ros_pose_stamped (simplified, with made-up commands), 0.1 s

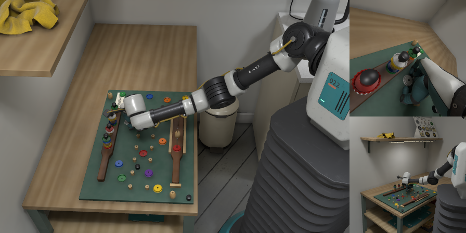R 409 -621 8, -1 -1 -100, -19 -98 1, 25, tips 17 19 106, 16 75 107, 6 43 74, -10 40 66, -22 39 60. Base. Camera 769 324 1048, -37 -60 -71, -85 53 0
pose: {position: {x: 0.4095, y: -0.6209, z: 0.0077}, orientation: {x: 0.995, y: -0.097, z: -0.003, w: 0.003}}
gripper: {position: 0.0247}
thumb: {thumb_x: 0.0165, thumb_y: 0.0194, thumb_z: 0.1064}
index: {index_x: 0.0164, index_y: 0.0746, index_z: 0.1071}
middle: {middle_x: 0.0062, middle_y: 0.0435, middle_z: 0.0741}
ring: {ring_x: -0.0100, ring_y: 0.0399, ring_z: 0.0661}
little: {little_x: -0.0216, little_y: 0.0393, little_z: 0.0598}
base: {forward: 0.0000, left: 0.0000, turn_left: 0.000}

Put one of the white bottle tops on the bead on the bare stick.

pose: {position: {x: 0.4088, y: -0.6208, z: 0.0054}, orientation: {x: 0.995, y: -0.097, z: -0.003, w: 0.003}}
gripper: {position: 0.0230}
thumb: {thumb_x: 0.0166, thumb_y: 0.0214, thumb_z: 0.1065}
index: {index_x: 0.0164, index_y: 0.0721, index_z: 0.1081}
middle: {middle_x: 0.0063, middle_y: 0.0432, middle_z: 0.0738}
ring: {ring_x: -0.0100, ring_y: 0.0400, ring_z: 0.0656}
little: {little_x: -0.0214, little_y: 0.0386, little_z: 0.0589}
